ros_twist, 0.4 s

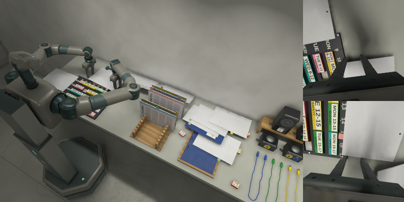R 605 -182 39, -8 -3 -100, 100 -3 -8, 54. L 616 138 39, -9 8 -99, 100 -3 -9, 54. Base. Camera -353 -1024 1387, 56 29 -77, 48 -88 2

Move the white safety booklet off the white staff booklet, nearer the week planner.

right_twist: {linear: {x: 0.001, y: -0.133, z: -0.020}, angular: {x: 0.00, y: 0.00, z: 0.00}}
right_gripper: {position: 0.054}
left_twist: {linear: {x: 0.000, y: -0.131, z: -0.018}, angular: {x: 0.00, y: 0.00, z: 0.00}}
left_gripper: {position: 0.054}
cmd_vel: {linear: {x: 0.000, y: 0.000}, angular: {z: 0.000}}
